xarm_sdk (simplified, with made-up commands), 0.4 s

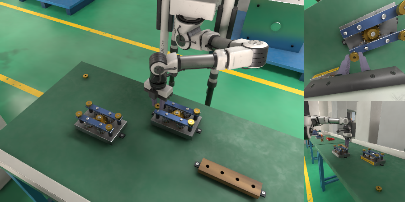R 600 -40 113, 0 1 -100, 31 95 1, 27. Base. Camera 1276 162 887, -65 -22 -73, -31 95 -1
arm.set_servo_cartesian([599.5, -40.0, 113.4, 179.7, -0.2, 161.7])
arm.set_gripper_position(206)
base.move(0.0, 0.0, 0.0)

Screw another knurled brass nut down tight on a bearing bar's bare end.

arm.set_servo_cartesian([599.9, -40.9, 104.9, 179.7, -0.2, 161.7])
arm.set_gripper_position(129)
